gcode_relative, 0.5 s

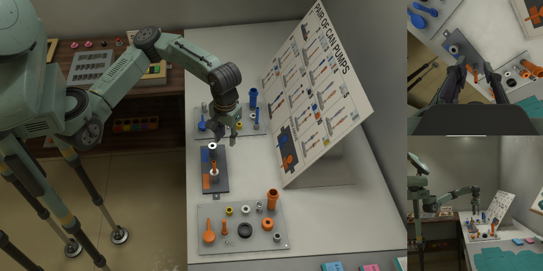R 664 -81 167, -1 0 -100, 65 -76 0, 36. Base. Camera 505 -793 1053, 8 64 -77, 98 -20 -7

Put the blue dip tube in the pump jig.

G91 G1 X87.5 Y82.5 Z-0.7
